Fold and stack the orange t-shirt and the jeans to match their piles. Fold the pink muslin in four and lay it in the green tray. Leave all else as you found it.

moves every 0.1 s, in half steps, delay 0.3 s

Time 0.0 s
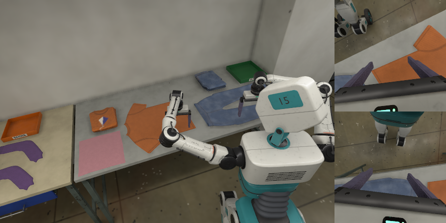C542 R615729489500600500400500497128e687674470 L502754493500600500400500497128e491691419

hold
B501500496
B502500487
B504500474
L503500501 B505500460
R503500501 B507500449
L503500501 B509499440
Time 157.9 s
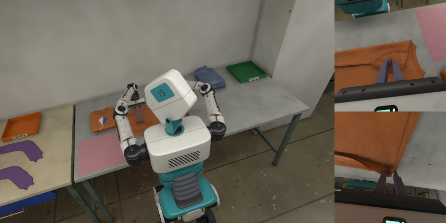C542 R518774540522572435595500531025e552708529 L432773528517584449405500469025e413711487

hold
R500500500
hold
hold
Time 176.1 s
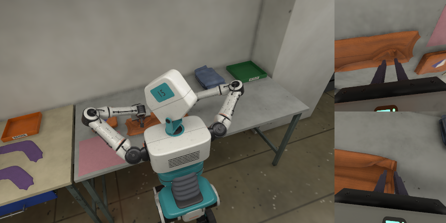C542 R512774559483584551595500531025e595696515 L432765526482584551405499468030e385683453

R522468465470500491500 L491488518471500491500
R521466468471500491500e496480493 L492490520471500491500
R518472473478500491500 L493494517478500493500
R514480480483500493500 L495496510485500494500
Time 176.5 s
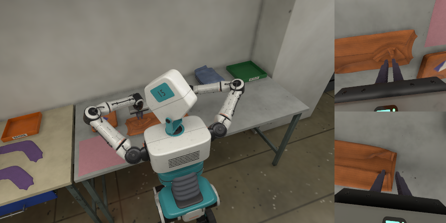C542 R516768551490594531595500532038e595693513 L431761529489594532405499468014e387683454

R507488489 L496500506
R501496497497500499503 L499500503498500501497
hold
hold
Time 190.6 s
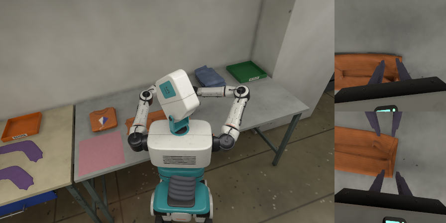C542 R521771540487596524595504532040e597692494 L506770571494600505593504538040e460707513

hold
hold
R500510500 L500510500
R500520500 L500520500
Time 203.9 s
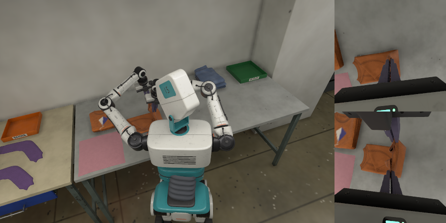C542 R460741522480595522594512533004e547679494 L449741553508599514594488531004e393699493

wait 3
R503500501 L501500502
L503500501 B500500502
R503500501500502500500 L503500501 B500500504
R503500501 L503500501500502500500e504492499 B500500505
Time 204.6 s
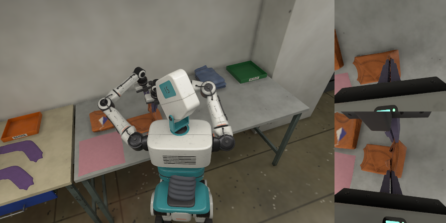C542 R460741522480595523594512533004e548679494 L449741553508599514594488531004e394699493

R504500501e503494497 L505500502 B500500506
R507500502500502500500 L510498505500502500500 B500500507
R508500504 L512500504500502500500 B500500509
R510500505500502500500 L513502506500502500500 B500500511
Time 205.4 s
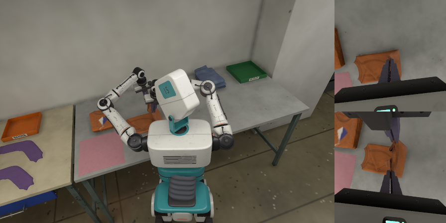C542 R458741521480595522593512535004e546678495 L447741552508599514594488533004e393697490

R520500508500506500500 L525500511500506500500 B500500516
R522500507500506500500 L527500512500506500500 B500500518
R522500509500506500500 L529500511499506498500 B500500519
R522500509500506500500 L530500513499506498500 B500500520
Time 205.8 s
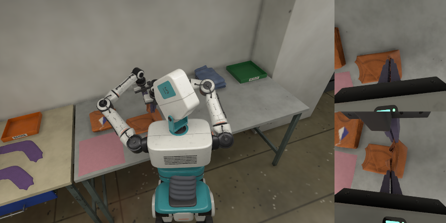C542 R458741521480595522593512535004e546678497 L446741552508599514594488533004e393697488

R525500511497508499500 L532500514500508500500 B500500520
R527500512497508499500 L535500515502508499500 B500500521
R528500514500508500500 L535500515502508499500 B500500522
R528500514500508500500 L535500515500508500500 B500500523
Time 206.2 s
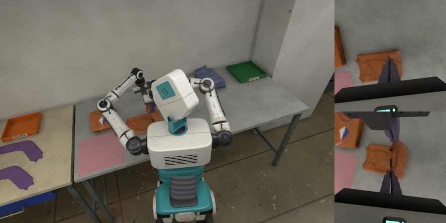C542 R457741520479595522592512536004e546677501 L445741551508599513593488534004e395696486

R528500514500508500500 L537500517500508500500e532490519 B500500523
R530500513500508500500 L540500518500508500500 B500500523
R532500512500508500500 L540498518502508499500 B500500524
R532500514500510500500 L542500517502510499500 B500500524
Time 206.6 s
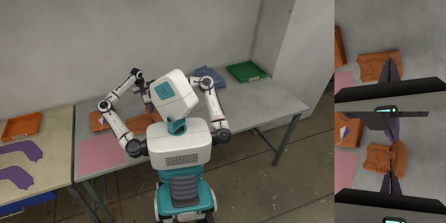C542 R456741520479595521592512536004e545677505 L444741551508599513593488534004e397695483

R531500515499510498500 L543500519500510500500 B500500524
R531500515499508498500 L543500519500508500500 B500500524
R532500514500510500500 L543500519502508499500 B500500525
R532500514500510500500 L543500519502510499500 B500500525
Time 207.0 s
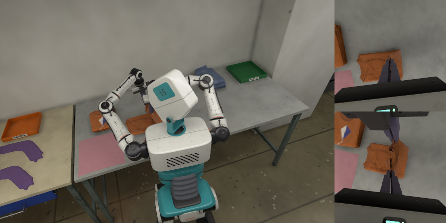C542 R456741520479595521592512537004e545676509 L444742550508599514593488534004e400695480

R532500514500508500500 L543500519500510500500 B500500524
R533500516500510500500 L543500519500510500500e537494521 B500500524
R533500516500510500500 L543500519500510500500e536494517 B500500524
R532500514499510498500 L543498519502510499500 B500500523
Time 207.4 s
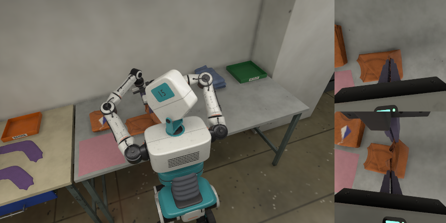C542 R455741520479595521592512537004e544675513 L443741550508599514593488535004e403695478

R532500514499508498500 L543500519502508499500 B500500523
R532500514500508500500 L540500518500508500500 B500500522
R531500515502510499500 L540500518500508500500 B500500521
R531500515502510499500 L540500518500508500500 B500500521
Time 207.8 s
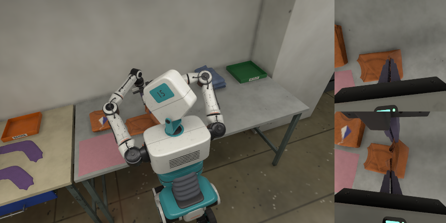C542 R455741520479596521592512537004e544675517 L443741550508599514593488535004e407694475

R528500514500508500500 L537500517500508500500 B500500520
R527500512500508500500e527494499 L535500515502508499500 B500500519
R527500512500508500500e525494498 L535500515502508499500 B500500518
R525500512500506500500e523498500 L533500516500508500500 B500500517
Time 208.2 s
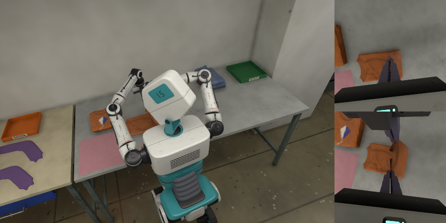C542 R456741520479595522592512537004e544675520 L444741550508599513593488535004e412695474

R525500512499506498500 L533500516500508500500 B500500516
R523500511499508498500 L530500513500506500500 B500500515
R520500508500506500500 L527500512500506500500 B500500513
R520500508500506500500 L527500512500506500500 B500500512
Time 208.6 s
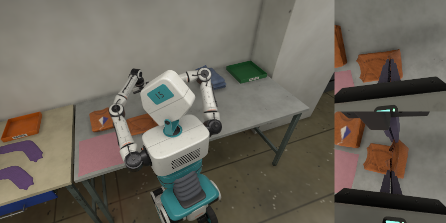C542 R456741520479595522592512537004e544674522 L444741551508599514593488534004e417695473

R520500508500506500500 L527500512500506500500 B500500511
R518500509500504500500 L522500509502504499500 B500500510
R515500507500504500500 L518500509502504499500 B500500508
R513500506500504500500 L518500509500504500500 B500500507
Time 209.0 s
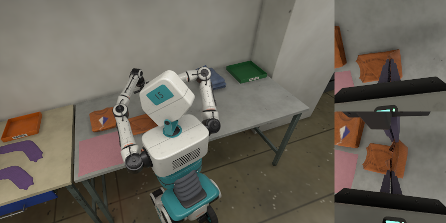C542 R457741520480595522593512536004e544674524 L445741551508599513593488534004e423696472

R510500505500504500500 L515500507 B500500505
R510500505 L513500506501502502500 B500500504
R508500504500502500500 L510500503
R505500502 L508500504500502500500
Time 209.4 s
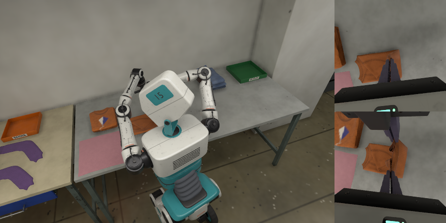C542 R457741521479595522593512535004e544674525 L446742552508599513594488533004e426696472

R505500502500502500500 L506500504
hold
L503500501502502499500
hold
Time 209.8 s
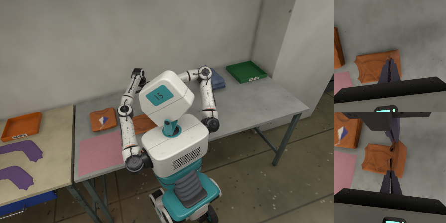C542 R458741521480595522593512534004e545674526 L447741552508599513594488532004e429696473

L500500500500500500500
R502500499
hold
hold
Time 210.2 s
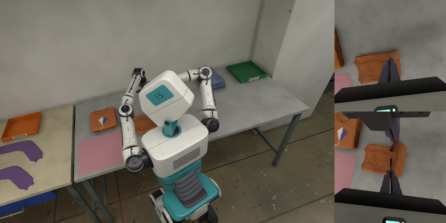C542 R459741521480595522593512534004e545674526 L448741552508599514594488532004e429697472

hold
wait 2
R486504496501500497500 L486504496
R470510491501502496500 L471508491501500497500
R454516488502502493500 L456514488
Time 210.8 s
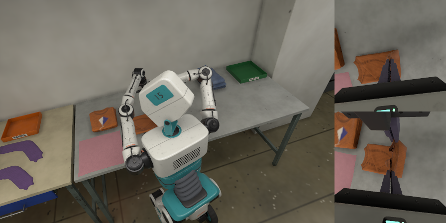C542 R459741521480595522593512534004e545674526 L448742552508599514594488532004e429696473

R447520487504502492500 L449518486501502496500
R444524485504502492500 L448522484501502496500
R446528485502502495500 L448526484501502496500
R448532484502502495500 L451530485501502496500
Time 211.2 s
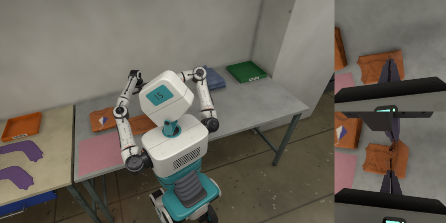C542 R452744520484596523594507533004e537674524 L441744550509599514594487531004e421697471

R451534485502500493500 L452534485501500496500
R453538487504500492500 L452538485e452516472
R455542486504502494500 L455542486501500497500
R457544487502502495500 L457544487502500495500
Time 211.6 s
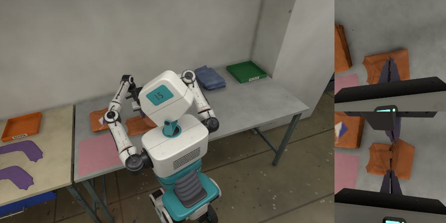C542 R439751516491596525595501532004e517676519 L429751547513598515594483530004e406703465

R460546488502500495500 L460546488
R468540492502500495500 L470540491501500497500
R479526495 L480528492
R490512497 L489514498499500498500
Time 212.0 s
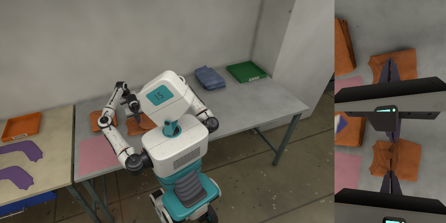C542 R429761513496596527595495531004e503682514 L419761544515597516593480530004e396708460

R497504499500500500500 L496504499
hold
hold
hold
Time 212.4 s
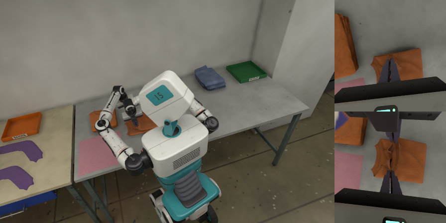C542 R426764512497596528595494530004e499685512 L416765543517597516593479530004e394711459

hold
R503500501 L503500501 B500500501
R503500503 L506500504500502500500 B500500503
R506500504500502500500 L508500506 B500500507
R506500506 L511500507500502500500 B500500512
R509500508499504498500 L511500509500504500500 B500500516
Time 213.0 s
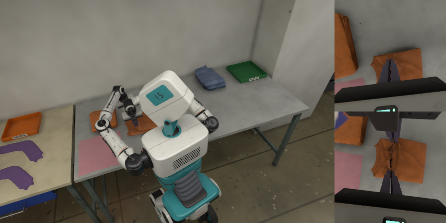C542 R426764512497596528595494531004e499685513 L416764543517597516593479530004e395711459

R512500511 L515500512500504500500 B500500518
R515500514500506500500 L522500516502504499500 B500500519
R520500516502506499500 L528500520502506499500 B500500520
R523500517502506499500 L529500522500508500500 B500500521
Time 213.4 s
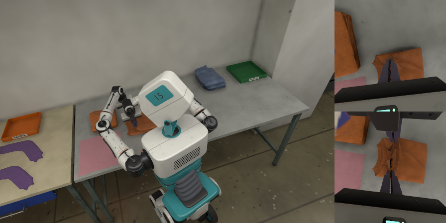C542 R424764510498596528594493533004e497684514 L413764541516597516592479532004e396711456

R522500520500508500500 L529500522500508500500 B500500520
R522500520500508500500 L529500522500506500500 B500500517
R522500520500508500500 L529500522500506500500 B500500514
R521498518500506500500 L528500520500506500500 B500500511
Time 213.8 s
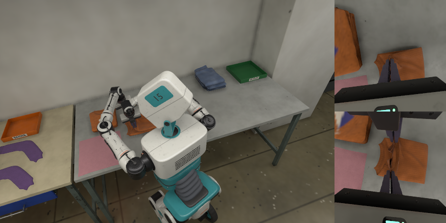C542 R424765509497596529594493534004e495683515 L412764540516597517592479533004e398711455

R515498514499504498500 L523500517500506500500 B500500508
R512500511499504498500 L517500513
R511502509500504500500 L514500510501504502500
R511500507500504500500 L511500509
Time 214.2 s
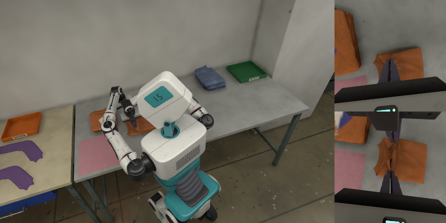C542 R425764510497596528594493533004e495682518 L414764541517597516592479532004e405711456

R506500506 L506500506
L503500503
hold
hold
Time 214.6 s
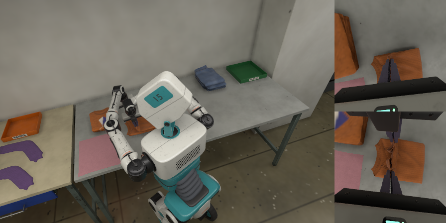C542 R426764512498596528595493530004e496682520 L416764543516597516593480530004e408711458

R500500500
hold
R495510498 L493510498
R487520494501500497500 L484522495
R481526494 L479530495
R481526494501500497500 L479530495
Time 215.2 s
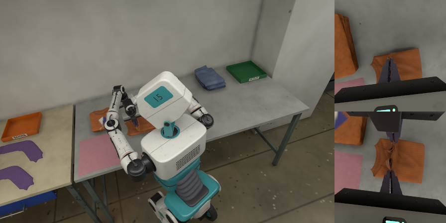C542 R426765512498596528595493530004e495683519 L416765543516597516593480530004e408711458

R483528493501500497500 L482528496
R480526492501500497518 L481528494500500500518
R480518492 L479518495
R483508493500500500533 L479508495500500500533
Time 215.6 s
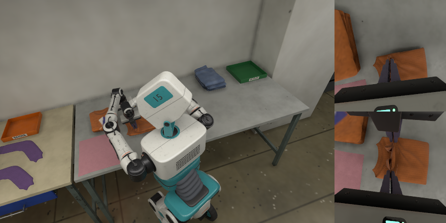C542 R423770511500596529595490530004e490687517 L412771542516597516593480530004e405715456

R484502495 L483502493
R484500495500500500540 L483502493500500500531
R481502494501500502531 L484500495
R481502494501500502524 L484500495500500500515
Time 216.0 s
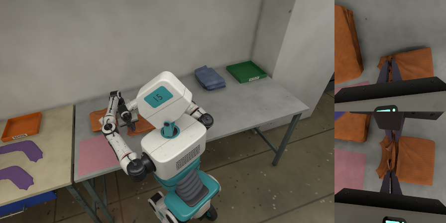C542 R419774509501596529595489530010e486689514 L408774541516597516593480530031e403716455

R481500494 L481500494
R483500493 L481502494
R490500495 L488502496
hold
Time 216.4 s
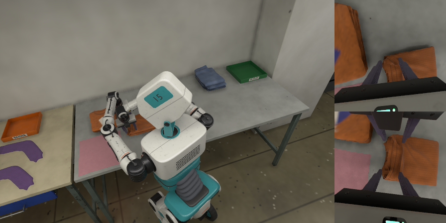C542 R415774508501596529595490530066e483691511 L404774539516597516593480530067e401717454

hold
R497502499500500500503 L498502501499500503503
R500500500500500500506 L500500500500500500505
hold
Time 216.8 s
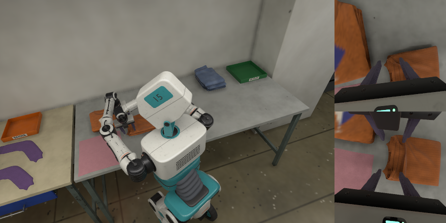C542 R413774507501596529595490530066e482692510 L402774539516597516593480530067e401717453

hold
hold
hold
hold
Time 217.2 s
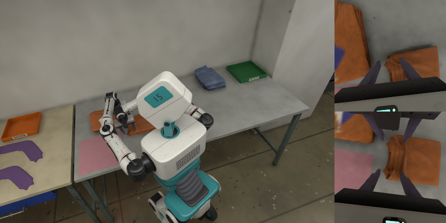C542 R413774507501596529595490530072e482692511 L402774539516597516593480530072e401717453

L498500501501500497500
L499500503502498493497
R500502500 L497502503502496489500
R500504500 L497504503502496487500
R497510499 L499510503502498489500
R497516497501502497500 L503514501502498493500
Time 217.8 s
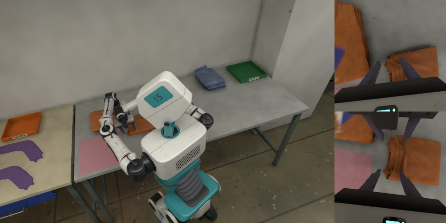C542 R413774507501596529595490530072e482692511 L401774539519597517592476531072e401718453

R496522495 L500514500
R494522496502502499500 L500512500502500499500
R497514497500502500500 L500508500
hold
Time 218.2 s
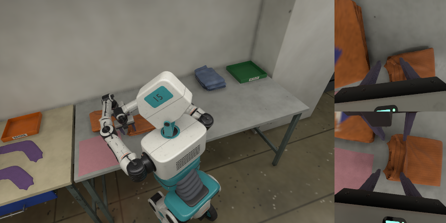C542 R413776507502596530595489529072e481693510 L401776539526595519590469532069e400720453

hold
hold
hold
R499502503
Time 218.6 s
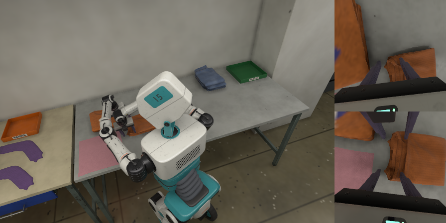C542 R412779506503595530595488528072e479695509 L401778539526595520590469532068e399721453

R499504503 L500506500
R499506503
R501506502500500500492 L500506500499500498492
R503506503 L503506501
R508506504501500497484 L505508502499500498485
R510506505 L510508503501500497500
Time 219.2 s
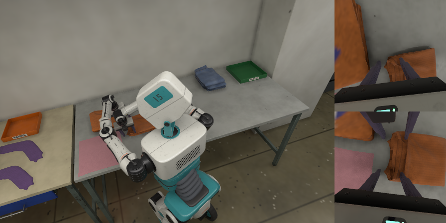C542 R412779506503595530595489528072e479695509 L401778539526595520590469532068e400721453

R510506503501500496492 L510502503501500497493
R512506504 L510504503501500496500
R512506504501500497490 L508502504501500496492
R512506504 L508504504
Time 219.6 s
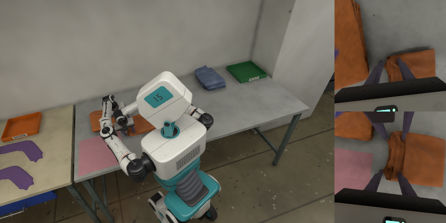C542 R413780507504595530595488528049e479695509 L402778539527594520589468532046e400721453

R510506503501500497493 L508504506501500497492
R510506505501502496500 L510504505501500497500
R510506503501500496492 L508504504501500497492
R511506502 L508504504501500497500
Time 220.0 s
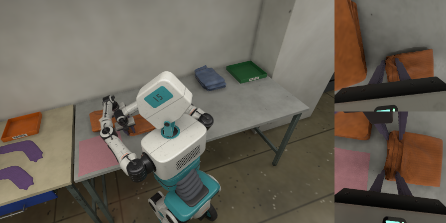C542 R415780508505595531595486528033e480695510 L404779540529594520589466531031e400722453

R510506503499500498490 L507504502501500497493
R510506503 L508504504501500497500
R509508501501500497492 L507504502501500497493
R510508503 L507506502
